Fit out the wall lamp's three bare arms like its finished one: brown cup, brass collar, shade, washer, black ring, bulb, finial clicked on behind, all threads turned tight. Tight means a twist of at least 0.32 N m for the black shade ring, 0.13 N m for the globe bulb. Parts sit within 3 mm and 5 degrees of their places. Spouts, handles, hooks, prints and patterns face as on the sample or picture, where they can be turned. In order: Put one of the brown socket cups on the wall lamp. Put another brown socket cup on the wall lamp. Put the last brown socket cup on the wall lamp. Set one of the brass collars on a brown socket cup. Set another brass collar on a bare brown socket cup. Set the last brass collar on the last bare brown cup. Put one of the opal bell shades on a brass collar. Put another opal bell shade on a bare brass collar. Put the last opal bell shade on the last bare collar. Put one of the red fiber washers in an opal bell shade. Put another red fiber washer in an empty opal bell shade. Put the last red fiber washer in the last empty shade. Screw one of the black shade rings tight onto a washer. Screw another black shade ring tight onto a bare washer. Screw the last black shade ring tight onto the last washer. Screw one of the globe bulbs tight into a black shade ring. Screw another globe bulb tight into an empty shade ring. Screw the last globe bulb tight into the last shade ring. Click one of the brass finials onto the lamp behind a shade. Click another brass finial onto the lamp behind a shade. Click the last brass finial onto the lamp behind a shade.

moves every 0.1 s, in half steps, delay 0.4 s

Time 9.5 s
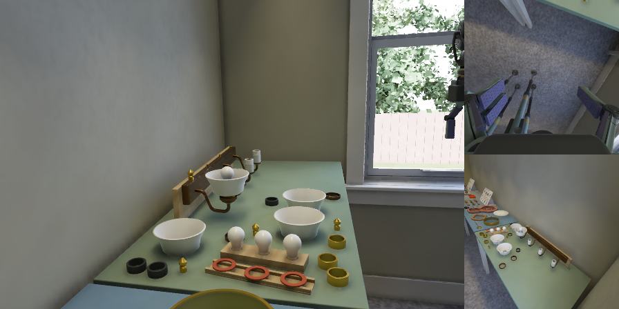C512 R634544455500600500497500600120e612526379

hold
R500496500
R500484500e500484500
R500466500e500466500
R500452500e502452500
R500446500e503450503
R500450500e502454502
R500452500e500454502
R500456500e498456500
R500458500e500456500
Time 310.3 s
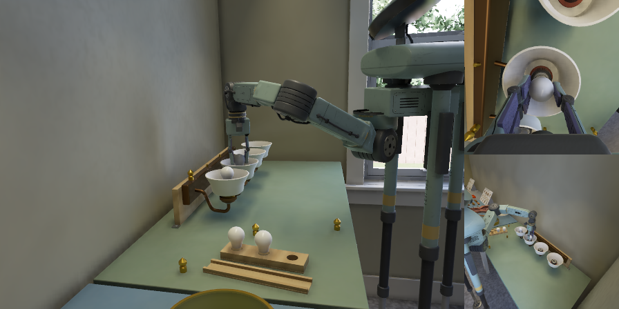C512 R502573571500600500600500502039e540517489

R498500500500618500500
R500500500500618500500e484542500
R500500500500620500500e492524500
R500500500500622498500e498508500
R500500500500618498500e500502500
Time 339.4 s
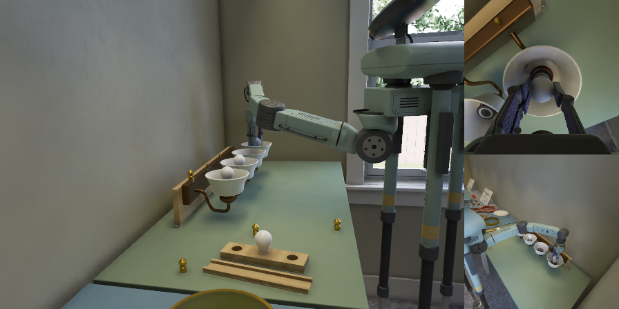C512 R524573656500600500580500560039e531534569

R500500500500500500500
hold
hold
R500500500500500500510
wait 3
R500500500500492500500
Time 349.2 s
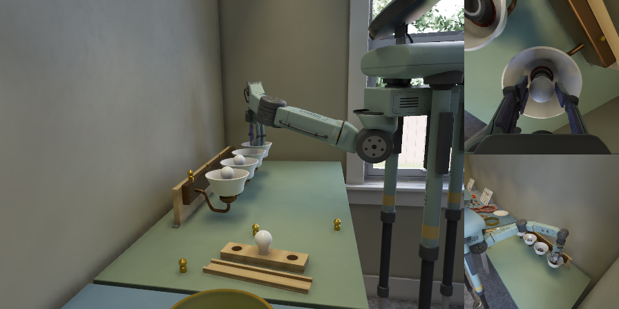C512 R524574656500600500434500575050e532530568

R500500500500472500500
hold
R500500500500500500486
hold
hold
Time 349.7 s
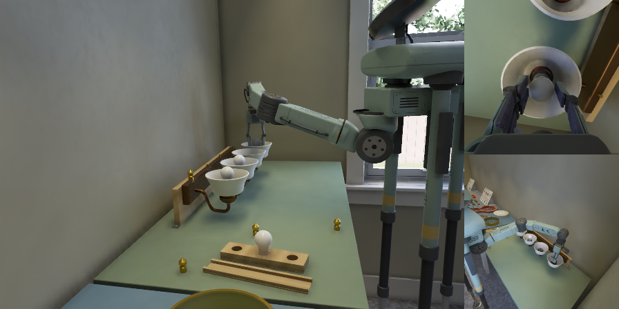C512 R524574656500600500400500503050e533528567

hold
hold
hold
R500500500500506500494
R500500500500536500500
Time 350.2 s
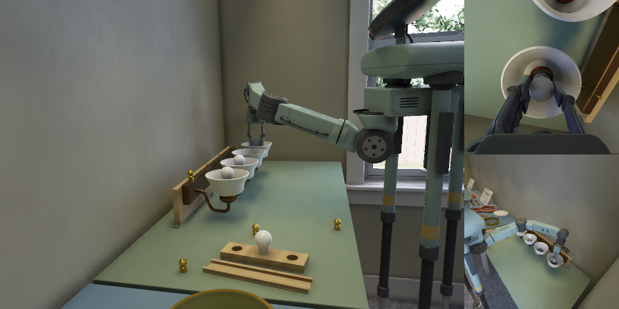C512 R524574656500600500400500502041e533527567

R500500500500570500500
R500500500500586500500
R500500500500592500500
R500500500500590500500
R500500500500592500500
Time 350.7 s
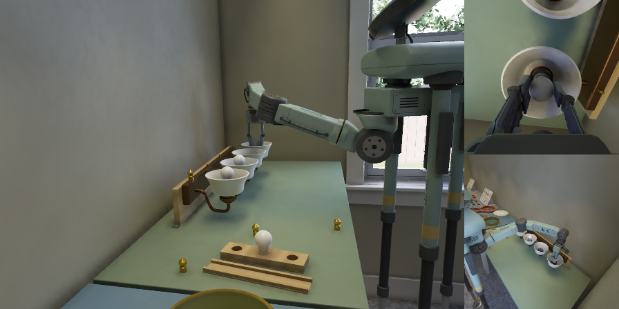C512 R524574656500600500402500518040e533528567

R500500500500592500500
R500500500500588500500
R500500500500562500500
R502500500500532500494
hold
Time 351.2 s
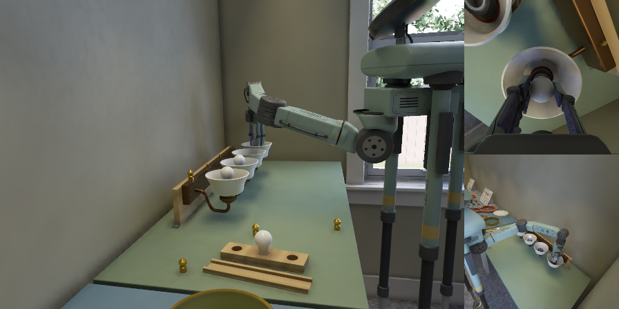C512 R524574656500600500443500582040e532530568

hold
hold
hold
R504502499500506500513
hold
R500500500
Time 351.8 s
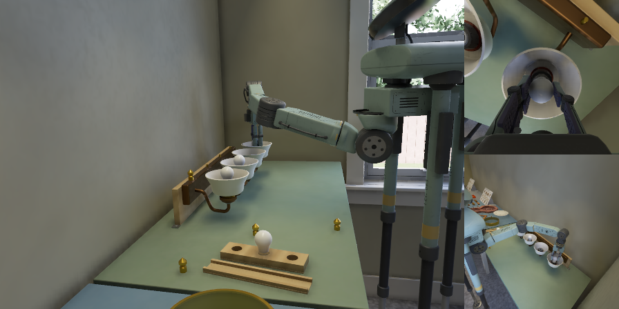C512 R524574656500600500472500596039e532531568

hold
hold
hold
R500486498
R498468498
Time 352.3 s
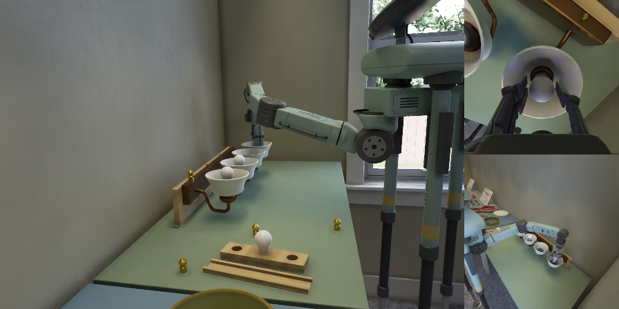C512 R524574656500600500474500597052e532532568

R500436492500498500500
R498414479500492500500
R498410452500484500500
R496420427500476500503
R495452403500468500503
R494482388500462500500
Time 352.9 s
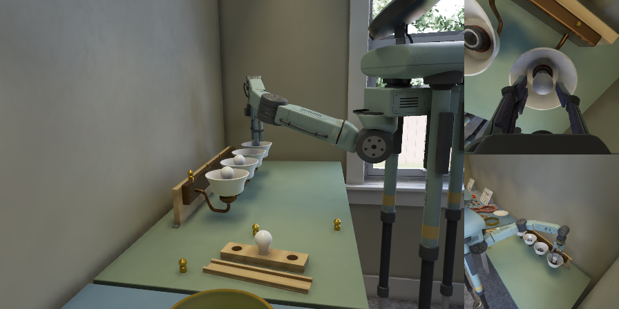C512 R524565655500600500473500596052e533528568

R491504381498458500500
R493510382498458498500
R494514380498458498500
R494516380498460498500
R492516379498460500500
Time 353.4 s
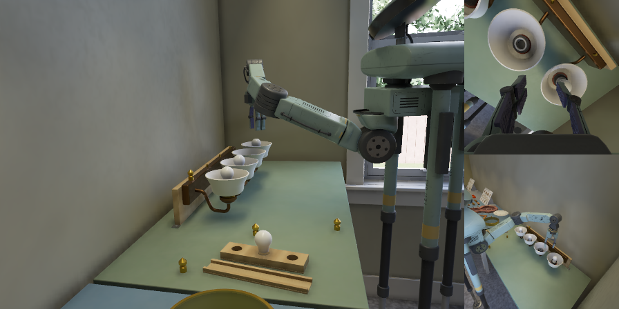C512 R523552633499600501450499586055e530519550

R494516380498458498500
R494514380498458498500
R494516380498460498500
R493514382498460500500
R493514382500460500500
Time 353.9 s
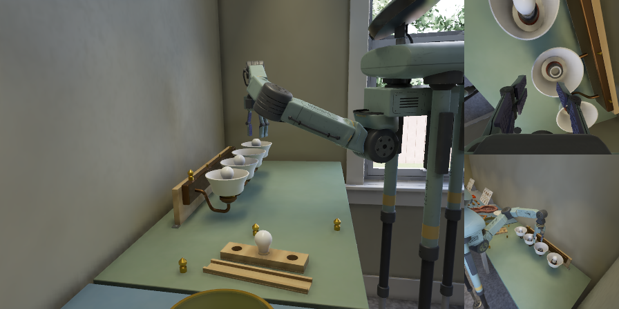C512 R521555603499600500422499563055e528519519

R493514382500458498500
R493516382498458498500
R494516380498458500500
R494514380498460500500
R493512382498460500500
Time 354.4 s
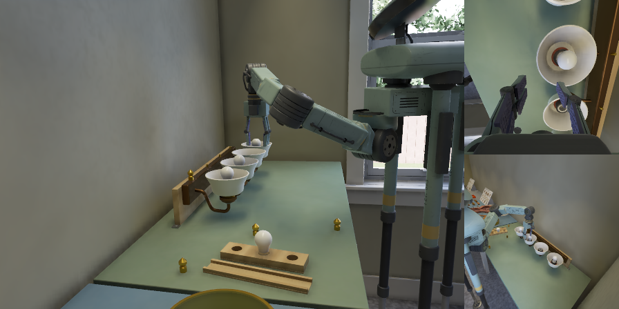C512 R520558572499600501405499532055e537521490

R493514384498460498500
R493514382500460500500
R494514380500460500500e595496441
R494512380498460500500e601480453
R494512380498458500500e593488461
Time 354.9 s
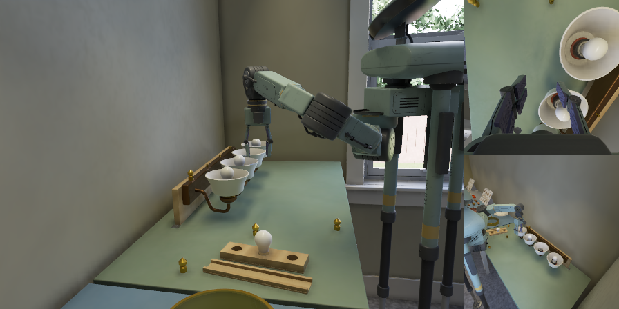C512 R518562542499600500400499496055e554525466

R493512384498460500500
R493514384500460500500
R493514384500460500500
R494516380498460500500
R493518382498460500500
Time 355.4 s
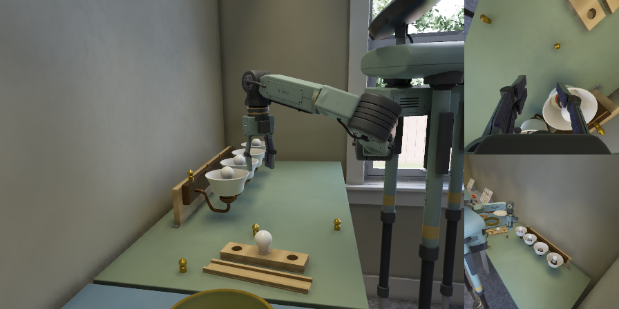C512 R516565511500600500408500460055e577526451

R492522386498460500500
R494528388498460500500
R494536388498462502500
R493548400498468502500
R495558421500474502500
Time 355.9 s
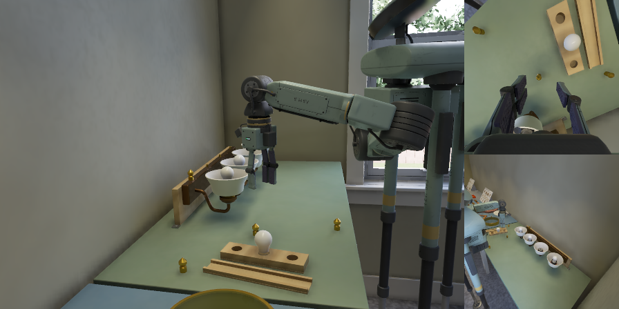C512 R515570481500600501428501431055e593530445

R494554452500482500500
R498536479
R497518495
R500510500
hold
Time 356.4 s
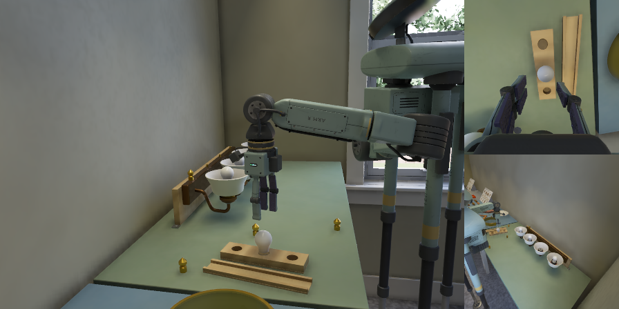C512 R514581456500600501451501413055e601536442

hold
hold
R500500500
hold
hold
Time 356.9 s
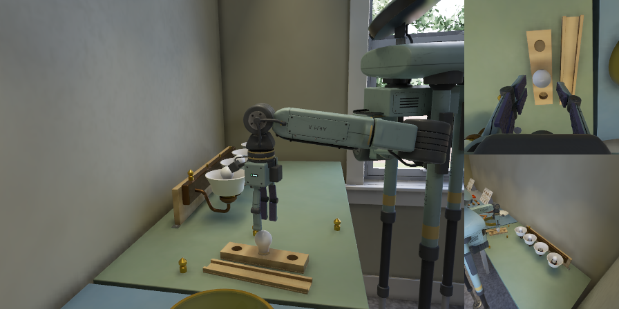C512 R513585455500600500452500412055e601539442

R500512500
R498526500
R498546500
R500554502
R500548500
R500534500
R500516500
hold
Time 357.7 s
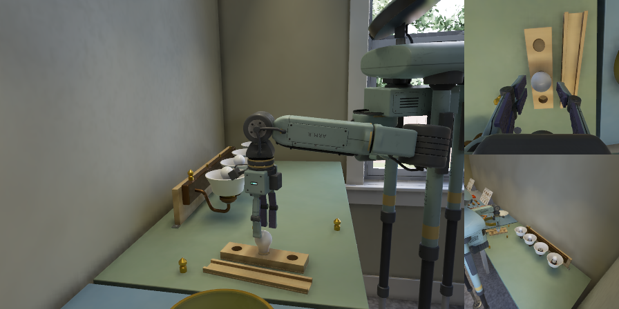C512 R513591455500600500452500412055e601541441

R500500500
R500500500500500500482
hold
hold
hold
hold
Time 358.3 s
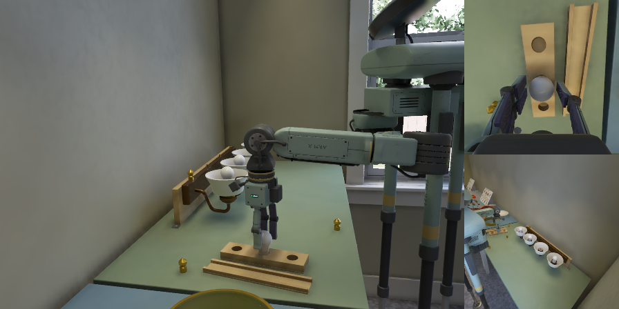C512 R513597455500600500452500412055e602545441

hold
hold
hold
R500486500
R500466502
R499436504500498500500
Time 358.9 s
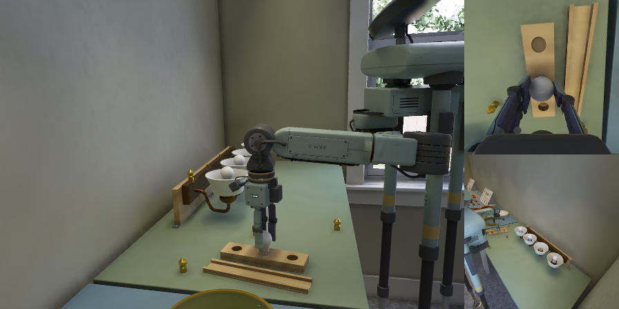C512 R513597455500600500452500412040e602545441

R501412506
R501394513500496500500
R499388522500492500500
R499390534500488500500
R499398551500484500500
R500418574500476500500
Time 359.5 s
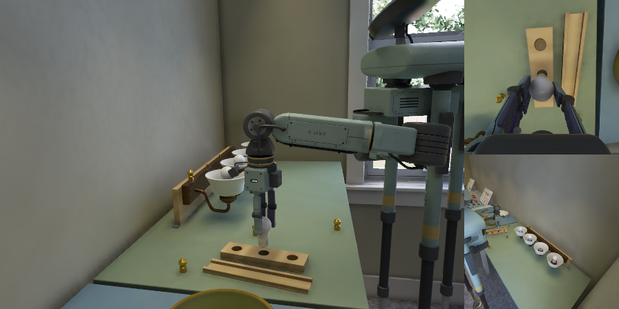C512 R513586456500600500453500412040e601539442

R500440594500470500500
R501462609500464498500e471464520
R501480617500462498500e460484514
R500492619500462500500e455484517
R500492619500462500500e451486520
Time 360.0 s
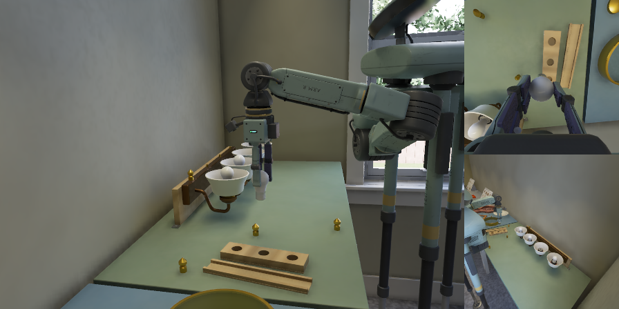C512 R513559466499600500465500406040e598524446

R501492617502462500500e443486524
R500492619502462500500e446476531
R499492616502462500500e441476536
R499490616502460500500e432486538
R498490618502460500500e421496542
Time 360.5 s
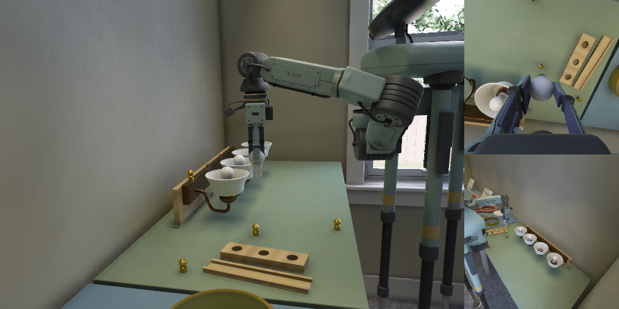C512 R513553495500600499496499400040e588517452

R500492619502462500500e415500549
R500490621502462500500e416500557
R500490619502460500500e416502563
R499490615500462500500e419504570
R499492616500462500500e426496578
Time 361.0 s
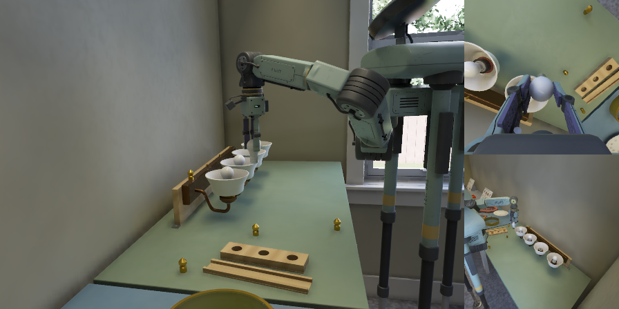C512 R513551526500600499530499405040e571513461

R499492616502462500500e432494583
R500490621502460500500e439492591
R501492617502462500500e442500594
R500494621502460500500e447500601
R499500616502462500500e460496600
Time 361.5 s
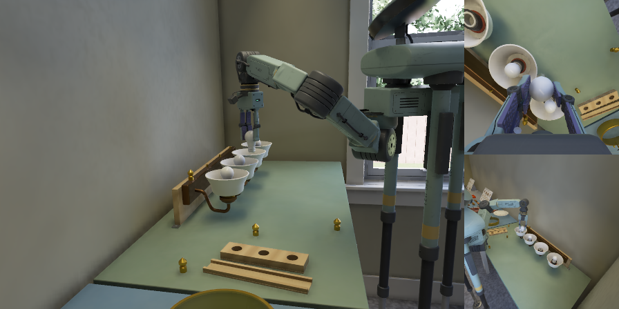C512 R513549556500600499560499420040e550512478

R499506615502462502500e461508602
R500520613500462502500e467512601
R499536608502464500500e475510593
R499554590502470500500e482512572
R500566566502478500500
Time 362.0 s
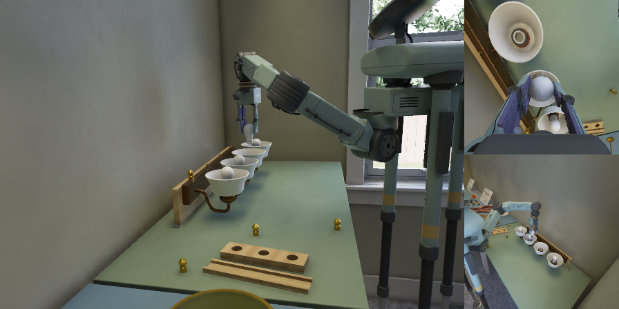C512 R513547587500600499584499445040e536511504

R498562536
R497544514502496500500
R498520500
R500508498
hold
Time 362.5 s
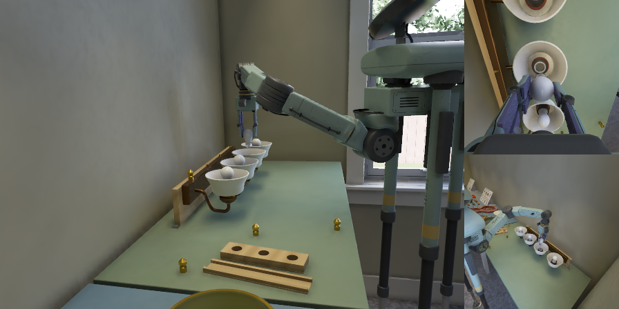C512 R513557612500600499596499470040e530514525

R498502500
hold
hold
hold
R500512498
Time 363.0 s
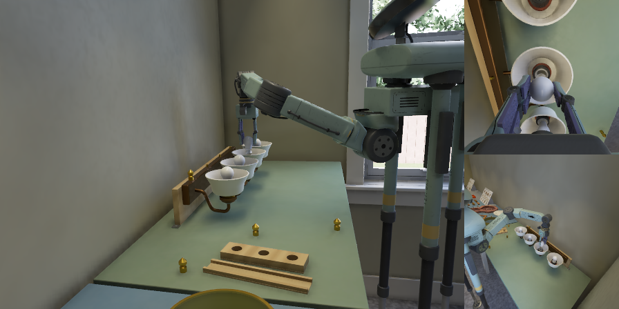C512 R513563614500600500596500472040e529517526

R500524498
R500532498
R500528500
R500526500
R500522500
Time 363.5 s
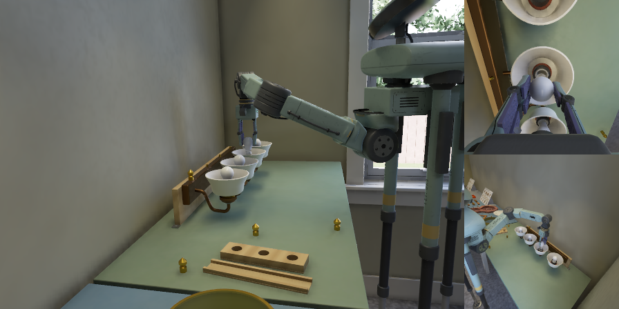C512 R513565613500600500596500472040e528517526

R500514500
hold
hold
R498506500500544502500
R498506500500590502500
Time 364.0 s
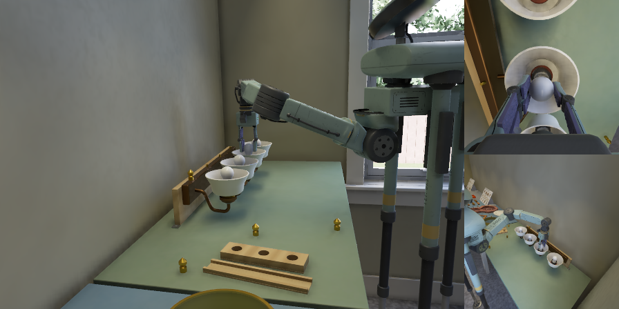C512 R513571614500600500596500472040e527520525

R498506500500614500500
R498506500500616500500e485540503
R498506500500618500500
R498506500500618500500
R498506500500616500500
R498506500500616500500
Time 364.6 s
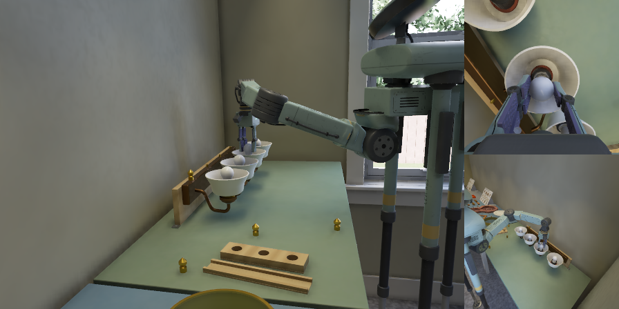C512 R513571614500600500572500430040e526523525

R498506500500618500500e498506500
R498506500500618500500
R498506500500618500500
R498506500500616500500e500500498
R498506500500616500500e503490497
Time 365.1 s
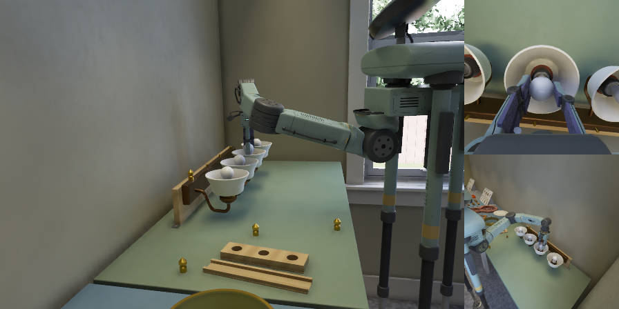C512 R513571614500600500478500402040e523531526

R498506500500616500500
R498504500500620500500e500500500
R500504500500618500500e502494498
R500504500500616500500
R498504500500616500500
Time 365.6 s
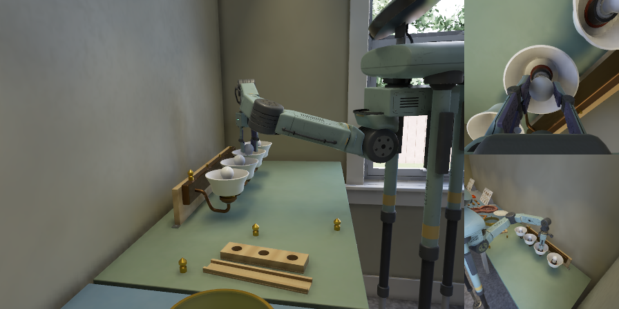C512 R513572614500600500406500467040e523530526

R498504500500616500500e500498500
R498504498500616502500
R498504498500614502500
R498504500500616500500e500500498
R498504498498616500500
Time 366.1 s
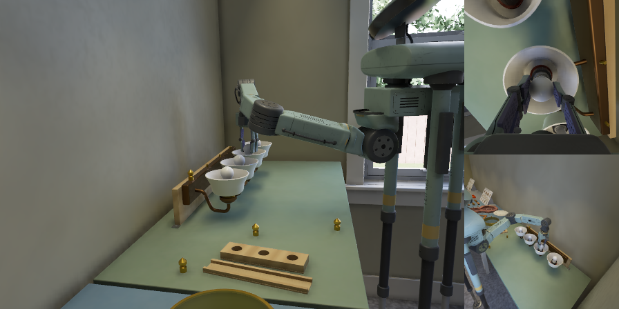C512 R513572614500600500423500564040e523532526

R498504498500616500500e498506500
R498504498500618500500e502492498
R498502498500618502500
R498502498500616502500
R498502498498610500500
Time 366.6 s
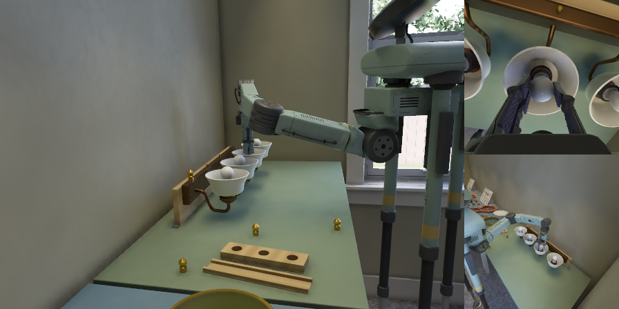C512 R513572614500600500513500599040e523531526

R498502498498570502500
hold
R498502498500506502500
hold
R498502498500500500510
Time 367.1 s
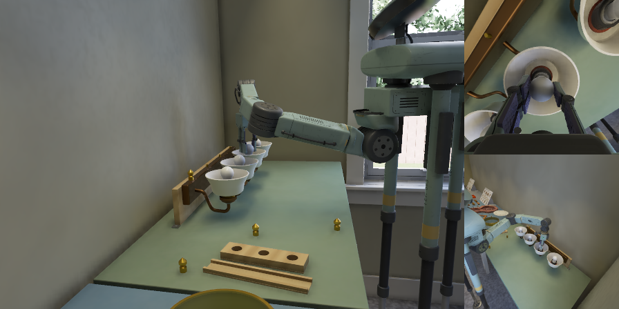C512 R513572614501600500591499541040e523533526

hold
hold
hold
R500500502500492502500
R500500502500454502500
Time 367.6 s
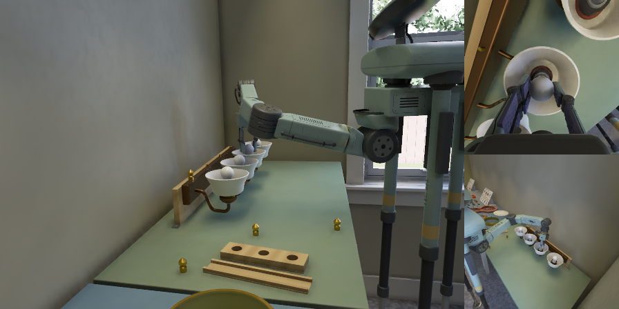C512 R513572614500600500596499529040e522534526

R500500500500412500500
R500498500500390500500e510470494
R500500500500384500500
R500500500500380500500
R500500498500384500500
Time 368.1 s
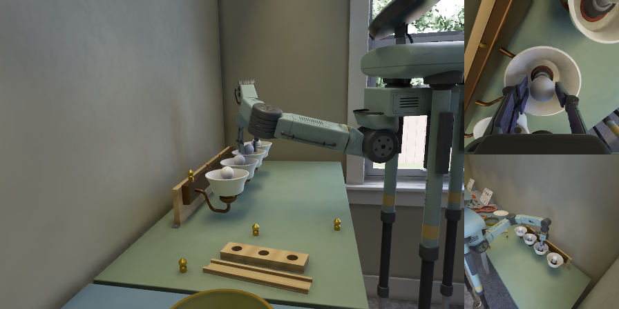C512 R513572614500600500591500541050e522533526

R500500500500384500500
R500500500500384500500
R500500500502382500500e505486497
R498498500502382500500e501496496
R500500500500384500500
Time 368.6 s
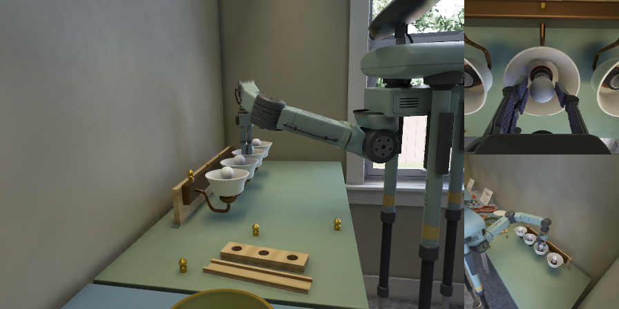C512 R513572613500600500514500599050e525526525

R500500500500384500500e500500500
R502500500500382500500
R500500500500382500500e498506500
R498500500500382500500e498504500
R500500500500384500500
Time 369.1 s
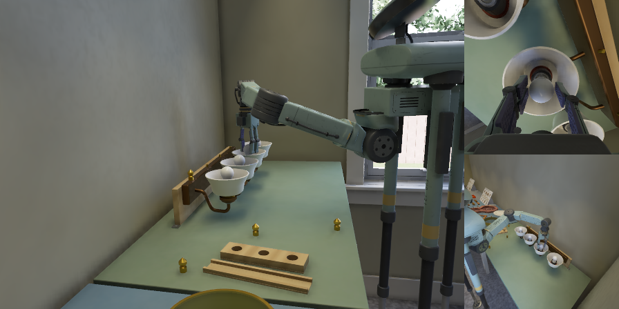C512 R513572613500600500422500563050e526522525

R500500500500384500500e500500500
R500500500500384500500
R500500500500382500500e498506500
R500500500500382502500e498504500
R502500500500382502500e500502500
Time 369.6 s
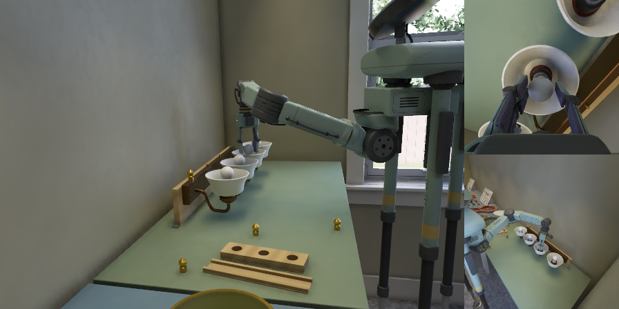C512 R513572613500600500406500465050e527521525

R500500500500380500500e498504500
R500500500500384500500
R500500500500382500500e500500500
R500500500500382500500e500502500
R500500500502384500500
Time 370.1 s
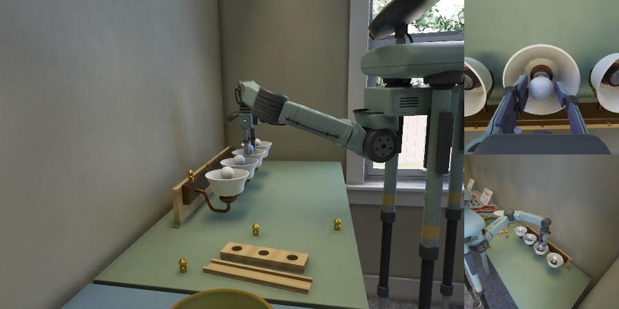C512 R513572613500600500482499402050e526522525

R500500500500382500500
R500500500500388500500
R500500500500428500500
hold
R500500500500496500500
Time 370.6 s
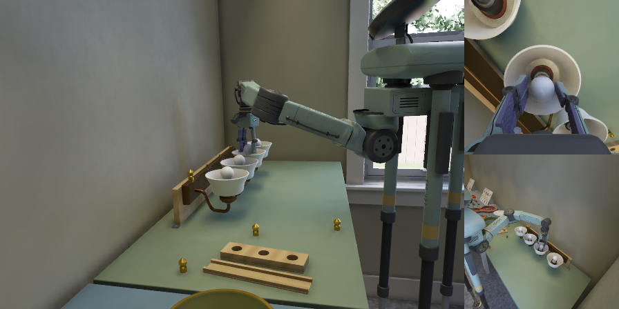C512 R513572613500600500575500434050e527521525

R500500500500500500488
hold
R500500500
hold
R498500502500508500500e496510499
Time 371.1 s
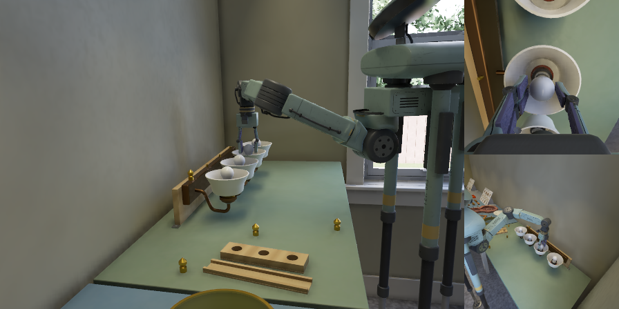C512 R513572613500600500598500481050e529516525

R498500500500546500500e490522500
R500500500500590500500
R500500500500614500500
R500500500500620500500
R500500500500618500500
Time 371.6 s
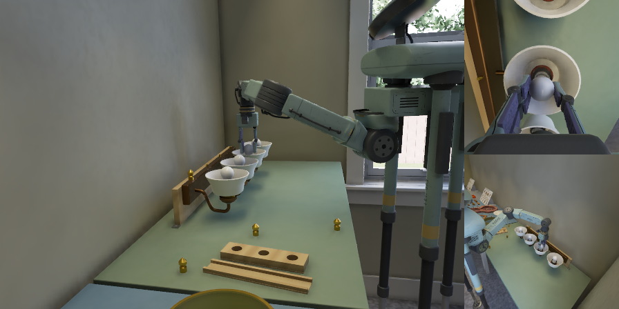C512 R513572613500600500598500480039e529517525

R500500500500620500500
R500500500500620500500
R500500500500620500500
R500500500500618500500e489534506
R500500498500620500500
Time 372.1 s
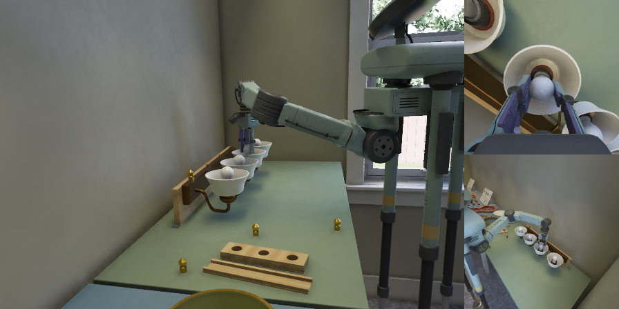C512 R513572613500600500544500410039e526524525

R500500498500618500500e498504500
R500500498498618500500
R498500498498618500500
R498500498498620500500e502494498
R498500498500618500500
